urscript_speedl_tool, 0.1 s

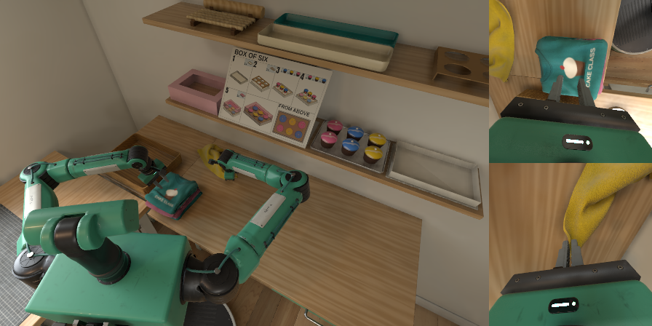R -65 1024 815, 7 96 28, 5 -29 96, 5. L -376 904 678, 20 97 12, -59 22 -77, 30. Base. Camera 1091, 0 75 66, 100 0 0

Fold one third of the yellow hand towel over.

speedl(in_tool([-0.002, -0.003, -0.004, 0.00, 0.00, 0.00]), a=5) # right
rq_move(239) # right
speedl(in_tool([0.005, 0.002, -0.003, 0.00, 0.00, 0.00]), a=5) # left
rq_move(186) # left
set_base([0.034, -0.042, -0.55])
